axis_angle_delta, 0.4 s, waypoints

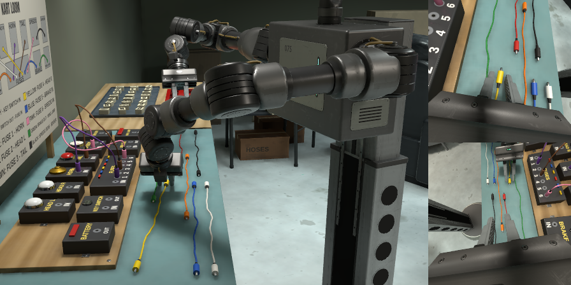R 347 -340 180, 17 61 -77, 96 -27 0, 23. L 475 -139 16, -29 -58 -76, -89 45 0, 23. Base. Camera 883 1103 536, -39 -87 -30, -91 41 -1

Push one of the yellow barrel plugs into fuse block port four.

right position: 0.0 0.0 0.0; rotation: 0.44 0.18 0.88 0.9
left position: 0.0 0.0 0.0; rotation: -0.47 -0.77 0.43 0.4; gripper: 0.0
base: 0.0 0.0 0.1
